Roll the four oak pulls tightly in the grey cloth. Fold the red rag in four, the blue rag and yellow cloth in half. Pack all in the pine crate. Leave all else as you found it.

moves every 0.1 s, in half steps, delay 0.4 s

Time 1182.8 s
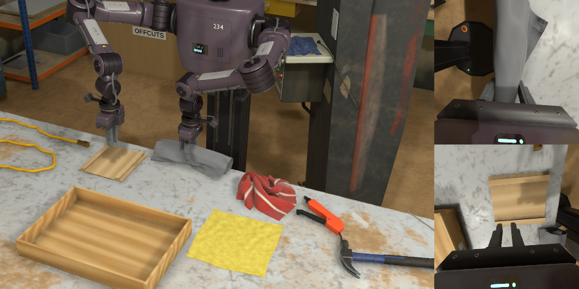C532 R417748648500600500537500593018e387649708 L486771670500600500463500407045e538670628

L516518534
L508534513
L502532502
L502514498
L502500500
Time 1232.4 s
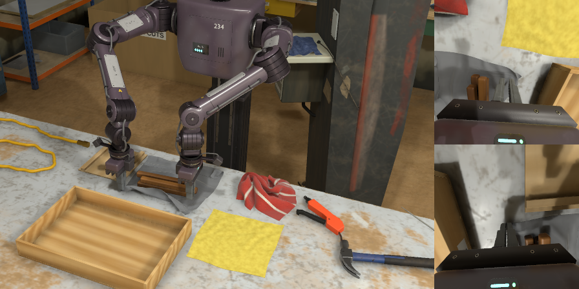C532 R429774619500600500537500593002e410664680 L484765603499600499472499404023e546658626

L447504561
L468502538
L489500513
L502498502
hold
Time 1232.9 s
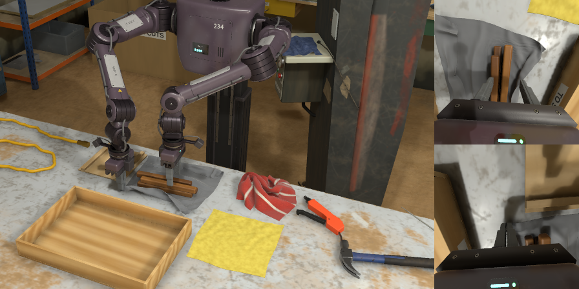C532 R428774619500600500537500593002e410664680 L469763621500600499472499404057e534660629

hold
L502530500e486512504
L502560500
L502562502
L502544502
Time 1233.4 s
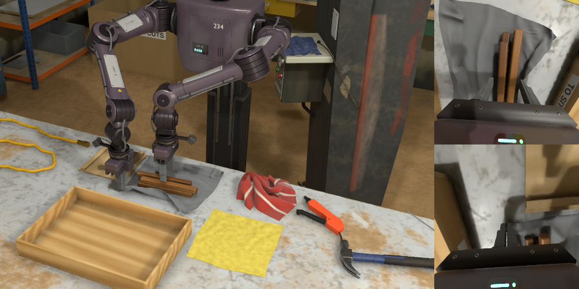C532 R428774619500600500537500593002e410664680 L466763624500600499472499404057e533661629

L502522502
hold
L502498502
L502498500500500500495
hold
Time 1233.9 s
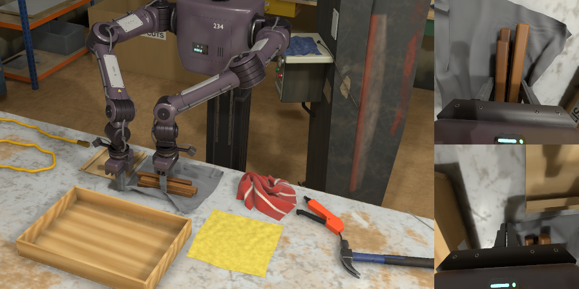C532 R428774618500600500537500593002e410664680 L466776624500600499472499404057e530668631

L502498502500500500495
hold
L502498502500500500495
hold
L502498502500500500495
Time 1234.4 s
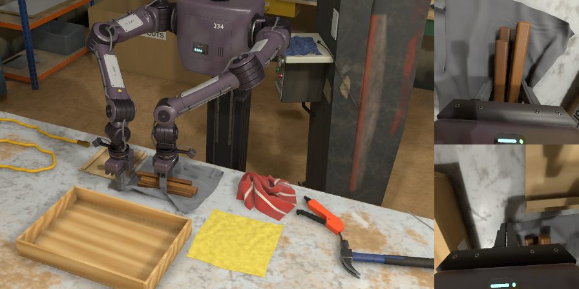C532 R428774619500600500537500593002e410664680 L466776624500600499472499404053e530668631

hold
L502498502500500502495
hold
L502498502500500500495
hold
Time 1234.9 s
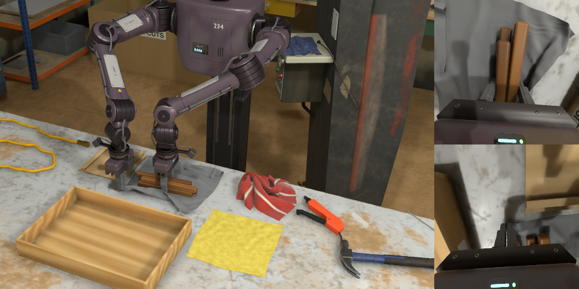C532 R428774619500600500537500593002e410664680 L466776624500600499472500404042e530668631

L502498502498500500495
hold
L502498502500500500500
hold
L502498502500500500504
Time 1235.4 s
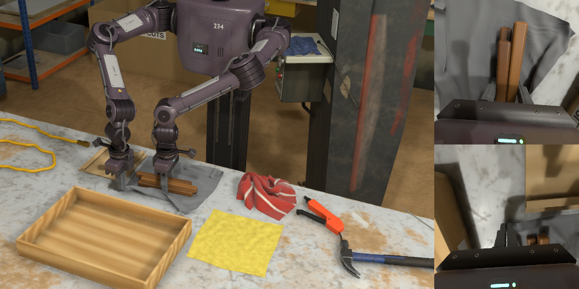C532 R428774619500600500537500593002e410664680 L466776624500600499472499404040e530668631

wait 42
L502492502
L502488504
L503484506
L505486509
L510490521500502500500
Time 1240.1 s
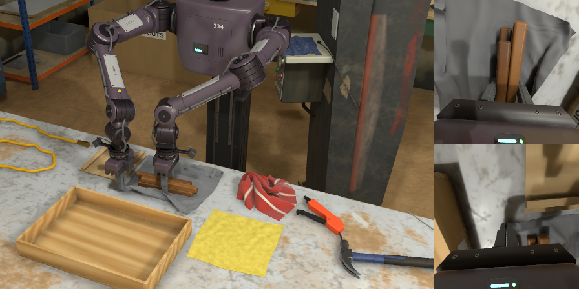C532 R428774619500600500537500593002e410664680 L466776624500600499472499404039e530667631

L518496532500504500500
L520498536500506500500
L518498534500506500500
L510496521
hold
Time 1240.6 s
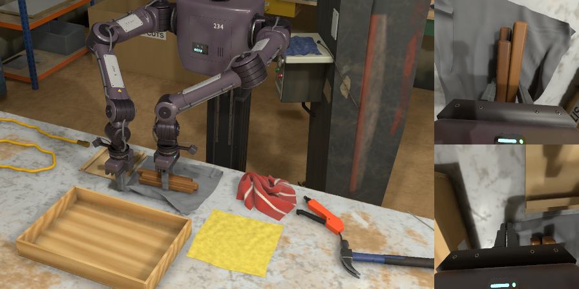C532 R428774619500600500537500593002e410664680 L468774627500600499471499404039e532666630

hold
hold
hold
L502498504
hold
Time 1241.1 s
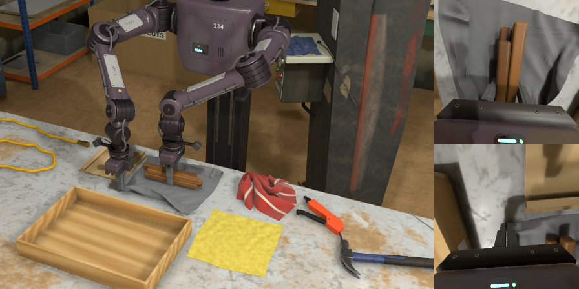C532 R428774619500600500537500593002e410664680 L471774632500600499468499405039e534666629

hold
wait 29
L502504502
L502510502
L502510502
L500506502
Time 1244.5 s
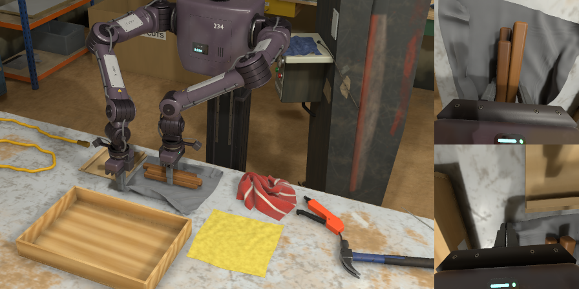C532 R428774619500600500537500593002e410664680 L471774632500600499468499405039e534666629

hold
L502498502
hold
hold
hold
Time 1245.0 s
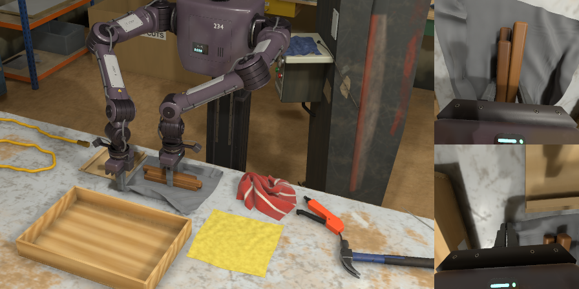C532 R428774619500600500537500593002e410664680 L470776633500600499468499405039e534668629

L502498502500500500514
hold
hold
hold
hold
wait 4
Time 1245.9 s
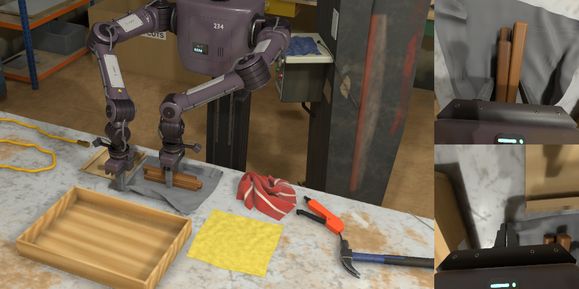C532 R428774619500600500537500593002e410664680 L471776632500600499468499405053e534667629

hold
L500496500
L500478500
L502454502e506470497
Re506504497 L504442502e508462497
L504442500500500500468
L513464474500496500500
L527492438500494500500
L537508419500492500500
L539510415500492500500
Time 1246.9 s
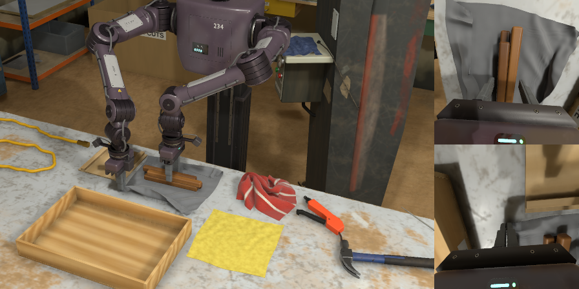C532 R428774619500600500537500593002e410664680 L471767632500600499468499405053e536660628

L539508417500492500500
L537506417500490500500
L537506419500490500500e504502498
L535508421498492500500
L524504447498496500500
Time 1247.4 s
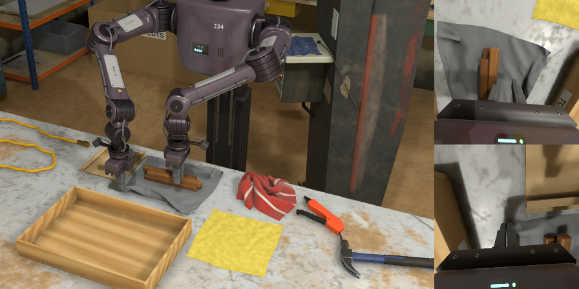C532 R428774618500600500537500593002e410664680 L477765616500600499473499404021e542660627

hold
L502498500
hold
hold
L502502500500486500500
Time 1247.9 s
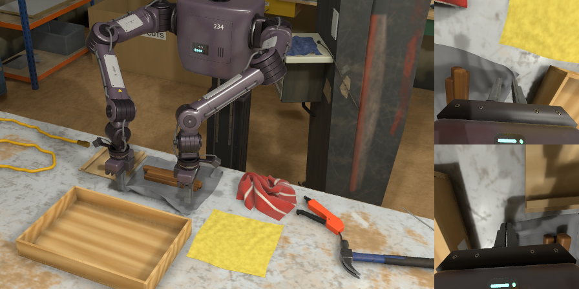C532 R428774618500600500537500593002e410664680 L486768595500600500480500402021e545661626

L502506496500474500500
L502510496500470500500
L502510498500468500500
L504508498500468500500
L504506496498468500500
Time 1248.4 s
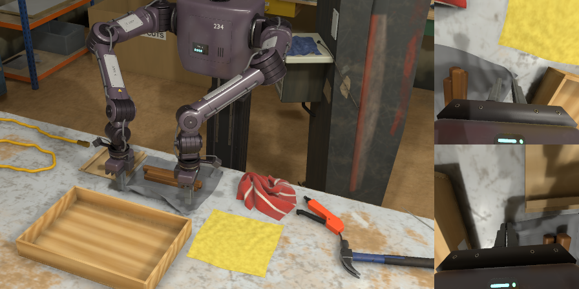C532 R428774619500600500537500593002e410664680 L486768595500600499484499401021e545662626

L502508498500470500500
L502508498500470500500
L502508496500470500500
L502510496500472500500
L502518500500482500500
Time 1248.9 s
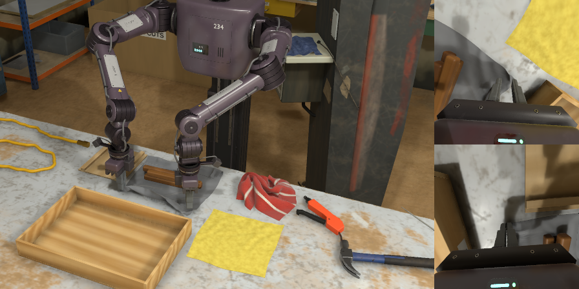C532 R428774619500600500537500593002e410664680 L486771593500600499517499401021e544667626

L502526502
L502522502
L500512502
L500504504
hold
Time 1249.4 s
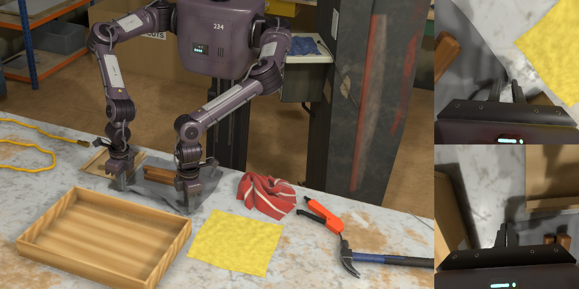C532 R428774619500600500537500593002e410664680 L487774592501600500538499408021e543670627

hold
hold
L502500502500500500496
hold
hold
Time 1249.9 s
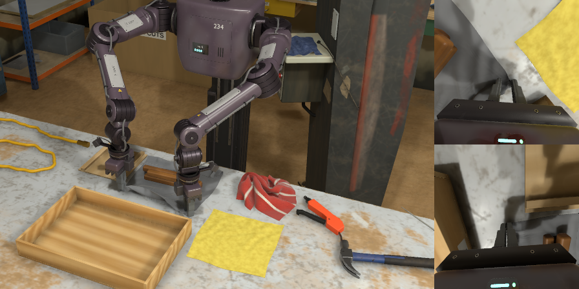C532 R428774619500600500537500593002e410664680 L486777592500600500538499408021e542673627

hold
L502500504498500500497
hold
L502500502500500500500
hold
L502500504500500500497
hold
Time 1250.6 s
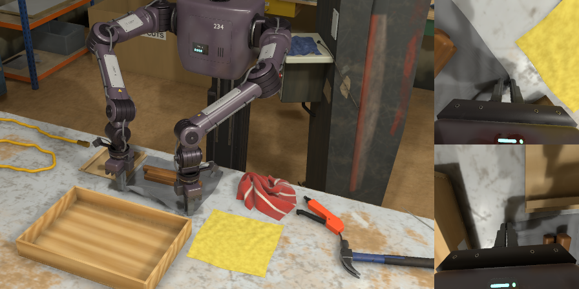C532 R428774619500600500537500593002e410664680 L486777592500600499539499408014e543673627

hold
hold
L502500502500500500497
hold
L502500504500500500497
hold
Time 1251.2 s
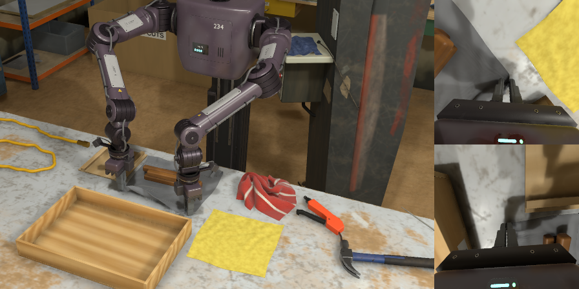C532 R428774619500600500537500593002e410664680 L486777592500600499539499408012e543673627

hold
hold
hold
hold
hold
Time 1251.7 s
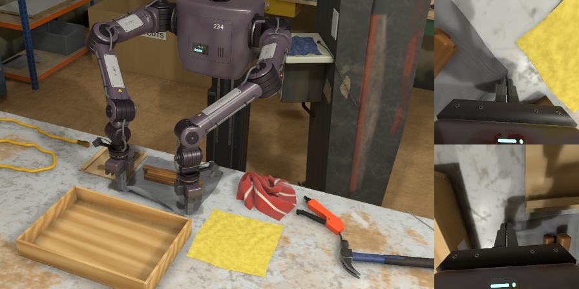C532 R428774619500600500537500593002e410664680 L486777592500600499539499408002e543673627

hold
R503488508500498500500 L507484509500506500500
R505476511500496500500 L510468517500512500500e513474494
R506472513500496500500 L510458517500514500500e513468494
R506474517500496500500 L510458519500516500500e516472496
R506476517 L512464521500520500500e515476494
R506478519 L513470523500524500500
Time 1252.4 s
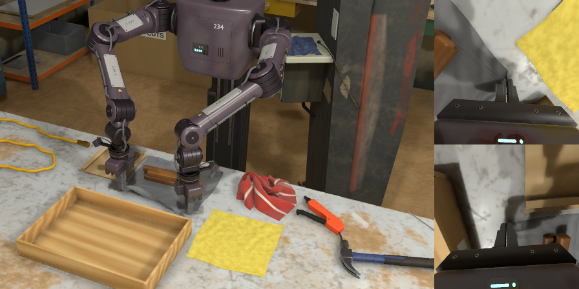C532 R429774619500600500536500593002e409663680 L487776593500600500537499407002e544672627

R506478517 L512472521500528500500
R506480519 L512472521500528500500
R508480519 L511472523500528500500
R506478519 L513472523500528498500
R506482521 L513476525500530498500
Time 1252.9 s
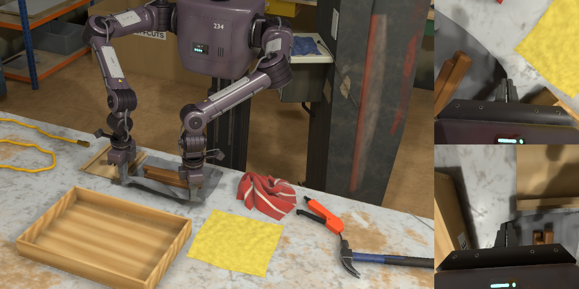C532 R430767623500600500534500594002e406658683 L489767597500600499520499402002e550663625

R509486523 L513478529500532500500
R509486523 L516482530500532500500
R509486523 L515480528500532500500
R507488523 L513480529502534500500e508478503
R507488523 L513482529502534500500
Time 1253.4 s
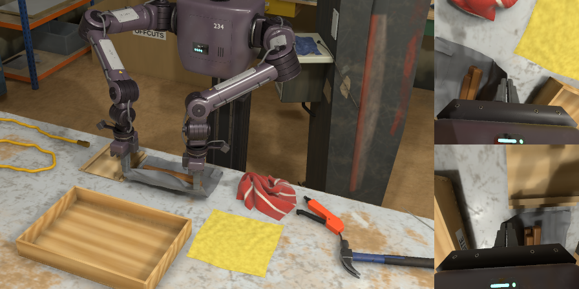C532 R432761628500600500534500594002e402655687 L493759604500600499490499401002e557656625

R509492523e500490502 L514488531500532500500
R509494523e500490502 L514494531500532500500
R511496523e498500502 L514498531500534500500
R509498523 L514498531500534500500
R509498523 L512498533500532498500
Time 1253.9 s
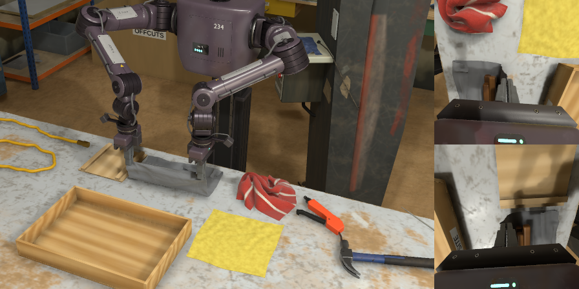C532 R434758634500600500534500594002e399652690 L496754611499600499459499409002e562651626

R509498523 L512498531500532498500
R506502521 L511504529500532500500
R506506521 L511510529500530500500
R508508521 L513514529500530500500
R506508519 L511514527500528500500
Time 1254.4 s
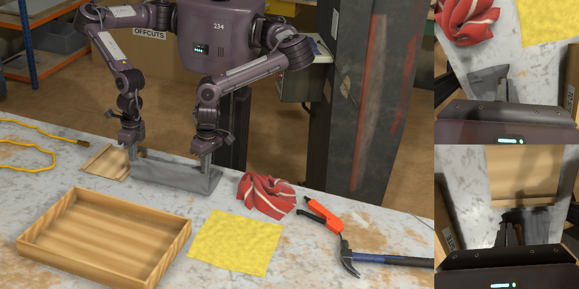C532 R436758640500600500534500594002e397652692 L499754620500600499433499426002e565648627

L508510517500516500500
L503502506
R500498502
hold
hold
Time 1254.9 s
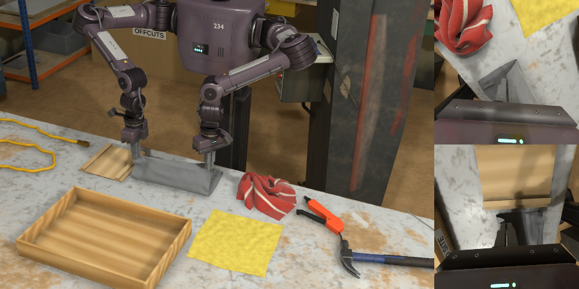C532 R438759644500600500534500594002e396653693 L502757626499600500416499446002e566649627

hold
R503504508 L503508510500504500500e494502499
R506510513 L506518515500508500500e492502499
R506514515 L508520517500508500500
R506512515 L508518515500506500500
R506512513 L507520511500504500500
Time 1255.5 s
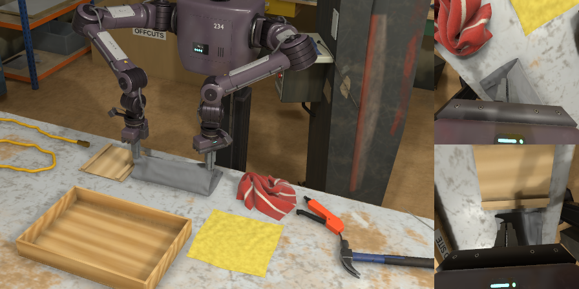C532 R438760645500600500534500594002e396653694 L502758627499600500415499448002e566649627

R505512511 L505522509500504500500e500526496
R503512510 L503522508500506500500e504532496
R503512508 L503522506e500528496
R503514506 L502522502500502500500e492520497
R503514506 L500524500e490516497
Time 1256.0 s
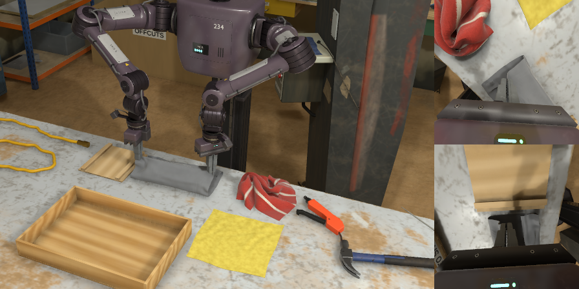C532 R439764648500600500534500594002e395655694 L504763630499600500412499453002e565651626

R500508504 L500516500e492514499
hold
hold
L502498502
hold
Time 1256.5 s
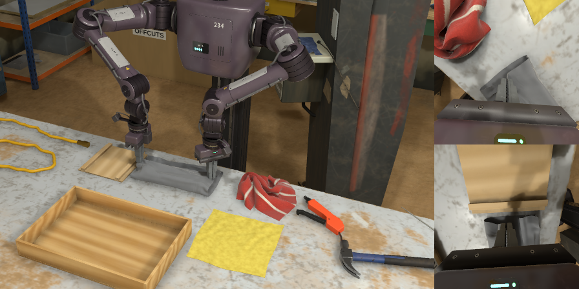C532 R440768650500600500534500594002e395657693 L504770631499600500411499455002e565658626

hold
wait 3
R502504502 L500506500
R502510502 L500512498
R502514502 L500514496
R502514502 L500512496
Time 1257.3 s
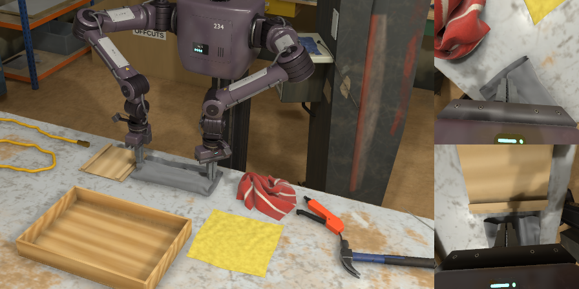C532 R440767650500600500534500594002e395657693 L504770631499600500411499455002e565658626

R500508502 L500506498
hold
hold
hold
hold
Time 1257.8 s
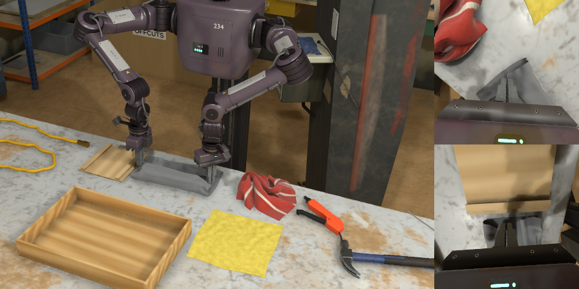C532 R440771650500600500534500594002e396659692 L503773630499600500411499455002e564660625

R500506498 L502506496
R497512494 L499512490
R497514494 L497512490
R497512494 L499508494
R498508498500500502500 L502504496
hold
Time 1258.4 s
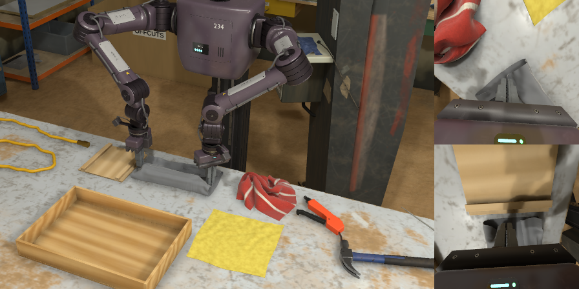C532 R440772649500600500534500594002e396660692 L503774628499600500411499455002e564661625

hold
hold
R496504504500500502518 L504502502500500498513
R494504505 L506502501e504510500
L506502501
hold
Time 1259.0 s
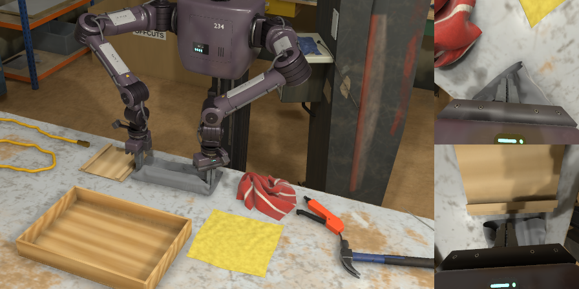C532 R440773648500600500533500594002e397661691 L502775627499600500411499455002e563661625

hold
hold
R502498502500500500500
R502494504 L502494504
R501478506e502484500 L506476503e514500498
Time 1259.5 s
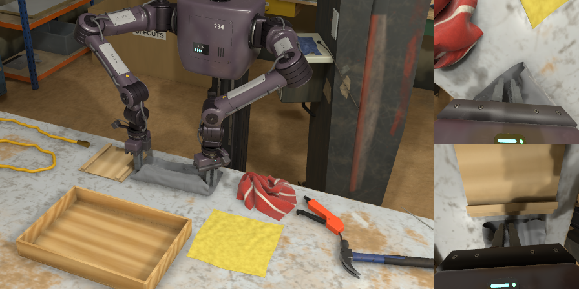C532 R439774648500600500533500594016e397661692 L503776627499600500411499455016e564662625

R499460506 L508456501
R499444506 L506440503
R499442506 L503434506
R500462504 L500456504
hold
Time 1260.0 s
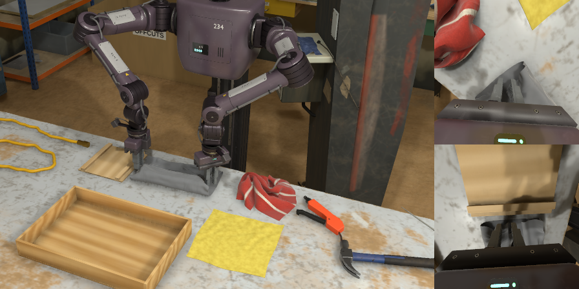C532 R439769649500600500533500594020e396658693 L504771627499600500411499455015e567661626

L502500502500500500500
hold
R500498502
hold
hold
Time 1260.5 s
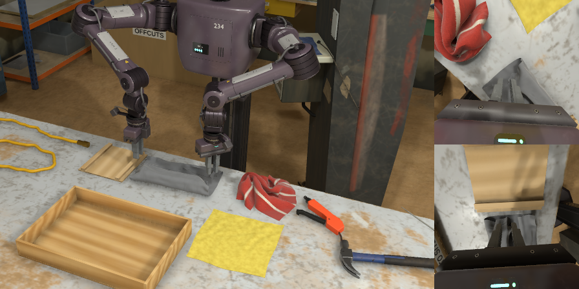C532 R439761649500600500533500594020e394654695 L504762628499600500411499455015e569656626

L500498502
R500498504
hold
L500498502
hold
hold
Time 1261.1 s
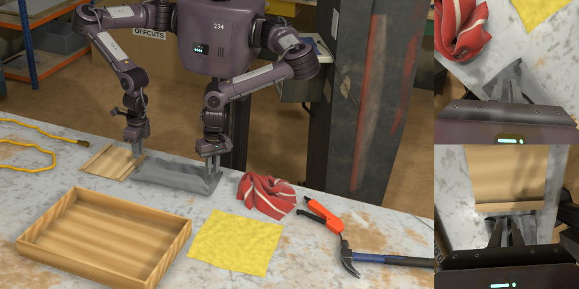C532 R439761649500600500533500594020e394654695 L505762628499600500411499455015e570656626

R504502504500486500503 L501500508500508500506
R507504507500470500500 L499502512500514500500
R507504509500464500500 L500504514500518500500
R507502509500464500500e509490491 L500504514500518500500
R509502511500464500500 L500504514500518500500
R509504511500464500500 L500504514500518500500
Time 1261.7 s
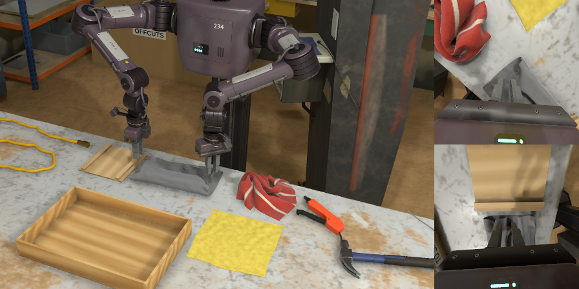C532 R439762650500600500526500596020e394654695 L504762629499600500409499459015e570656626

R507504509500464500500 L500504516500518500500
R507504507500464500500 L500504514500516500500
R507504509500464500500e504506496 L500504514500516500500
R507504511500466500500e496514500 L502504514500518500500e492496501
R507502511500466500500e498512500 L502502514500518500500e492494499
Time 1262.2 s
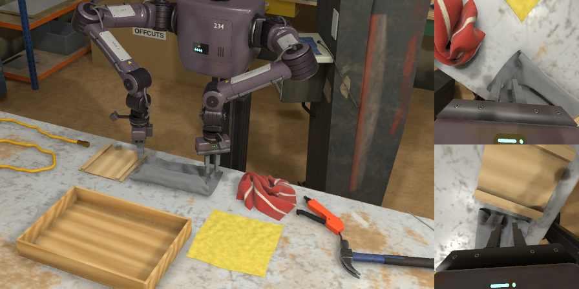C532 R441763652500600500489500599023e396652694 L504763632499600500403499476021e568656626

R507502509500464500500e500502498 L500502514500516500500e494498499
R509504507500464500500 L500504514500516502500e492498499
R509504509500466500500e502508498 L500504514500518502500e492500499
R509504509500466500500e492518503 L500504514500518500500e492504501
R507504509500464500500 L500504514500518500500
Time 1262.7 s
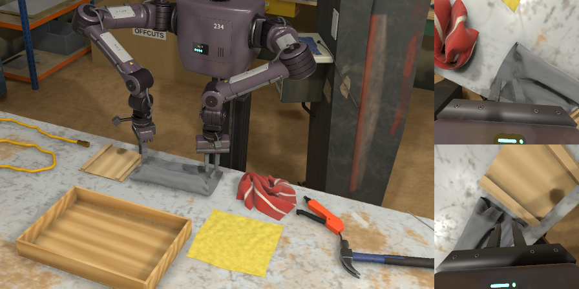C532 R443764655500600500456500590023e396653693 L504765636500600500400500492021e566656626

R507502509498464500500 L499502512498518500500
R507504511500464500500 L502504514500516500500
R507504509500466500500 L500504514500516500500
R509504507500466500500 L500504514500518500500
R509504509500464500500e500504498 L500504514500518500500
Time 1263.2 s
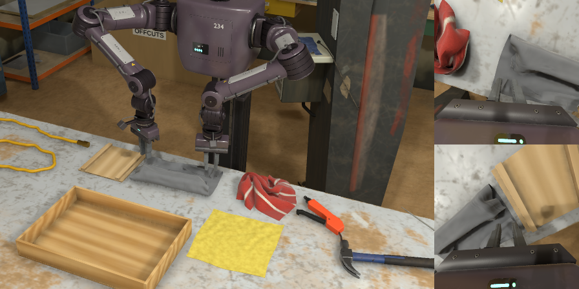C532 R445766656500600500428500570023e396655693 L503766639499600500400499510021e565656626

R507504509500464500500e498516500 L500504514500518500500
R507504509500464500500e498512500 L500504514500516500500
R507502509500468500500 L500502514500516500500
R505500507500480500500
hold
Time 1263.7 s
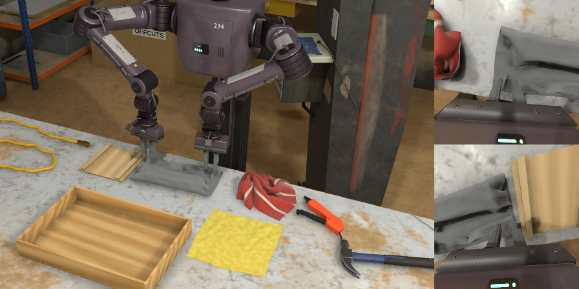C532 R447767658500600500411500545023e397655692 L503767642499600500403499524021e563656625

L502500502
hold
hold
hold
R502518496500494500500 L502518502
R503536494500490500500 L504536502
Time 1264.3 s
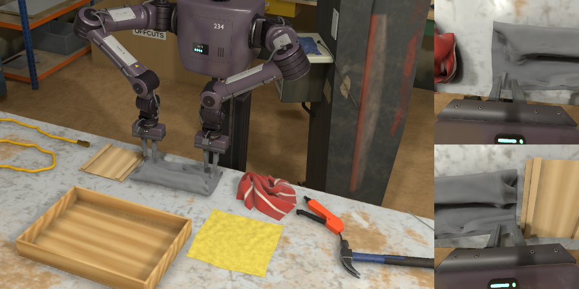C532 R448768660500600500404500527023e397656692 L503768644499600501406499533021e562656625

R504538496500492500500 L504538500
R500530500e502530496 L502528500
R500520502e496530502 L500518502e504526500
R500514504e498522502 L500512504e510526499
Re496512502 L502506502
R502502502498500500497
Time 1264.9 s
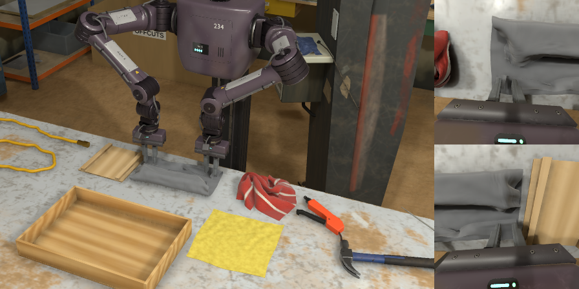C532 R448774658500600501402500522023e398659690 L504774644499600501405499533021e561660625

R500500502500500500509
hold
hold
hold
hold
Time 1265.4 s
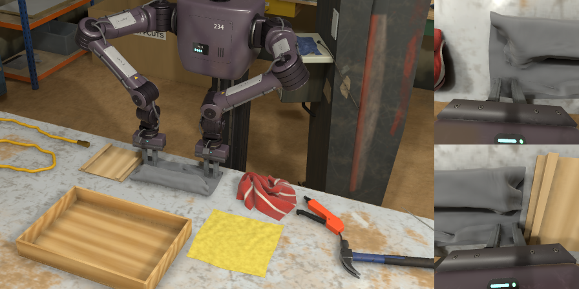C532 R448777658500600500402500522023e397664691 L504777644499600501405499533021e562664625

hold
hold
hold
R502500500
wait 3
R500500502498500500496 L500500502500502500496
hold
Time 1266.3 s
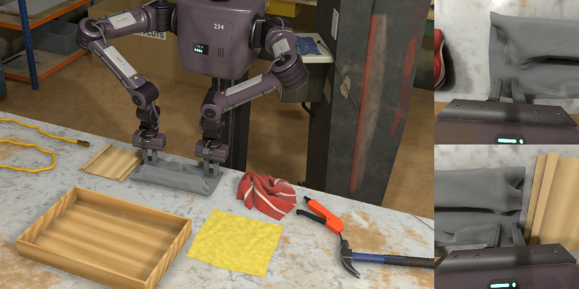C532 R448777658500600500402500522022e397664691 L504777644499600501405499533021e562664625

R500500502500500500500
R500500502500500500497
L502500502500500500497
hold
R502500502500500500496 L500500502500500500497
hold
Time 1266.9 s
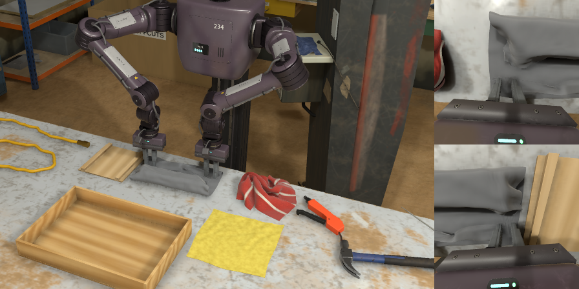C532 R448777658500600500402500522016e397664691 L504777644499600501406499534018e561664625

hold
hold
hold
hold
hold
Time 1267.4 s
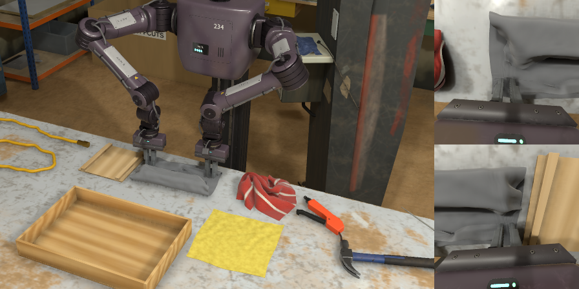C532 R448777658500600500402500522012e397664691 L504777644500600501406499534012e561664625

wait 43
R500500500500500500497 L500500502500500500497
hold
hold
R500500502500500500497
L502500502500500502497
hold
R502500502 L502500500498500500497
L500500500
hold
